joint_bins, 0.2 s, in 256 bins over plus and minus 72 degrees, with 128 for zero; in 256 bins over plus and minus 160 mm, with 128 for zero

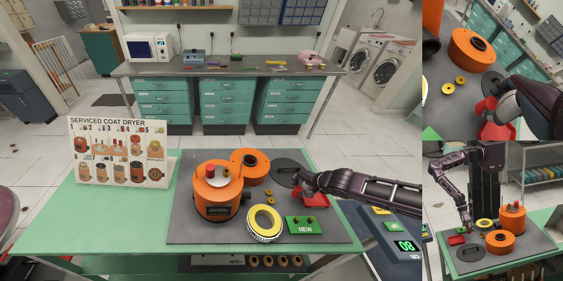R joints 88 78 -122 104 46 -28 54, 459 -363 93, -1 0 -100, 100 4 -1, 21, tips 13 22 104, 20 55 105, 5 57 105, -9 35 47, -18 35 43. Torso joints 744. Base. Camera 134 -10 653, 75 -6 -66, -8 -100 0

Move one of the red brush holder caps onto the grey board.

124 127 128 125 123 132 133 21 128 128 128 128 128 128 128 128 128 128 128 128 128 128 128 128 128 128 128
